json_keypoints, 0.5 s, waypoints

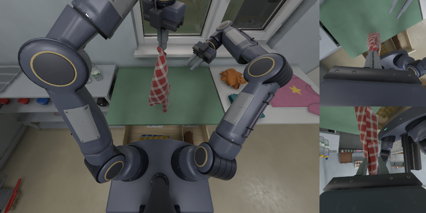R 488 -153 1106, -52 71 -47, -81 -58 0, 30. L 420 -11 1256, 7 0 -100, -57 -82 -4, 2. Base. Head 0 60. Camera 40 -1 1480, 50 0 -87, 0 -100 0
{"right": {"points": [550.4, -239.1, 1162.8, 508.5, -138.7, 1106.3, 468.0, -167.9, 1106.5]}, "left": {"points": [411.0, -10.7, 1375.9, 413.4, -20.2, 1255.8, 426.1, -2.1, 1256.7]}, "base": [0.0, 0.0, 0.000], "head": [0.000, 1.050]}

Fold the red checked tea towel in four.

{"right": {"points": [549.7, -214.8, 1143.9, 500.7, -123.6, 1079.7, 468.5, -150.4, 1079.9]}, "left": {"points": [410.9, -10.8, 1376.0, 413.9, -19.5, 1255.9, 425.4, -3.1, 1256.7]}, "base": [-0.2, 0.0, 0.000]}
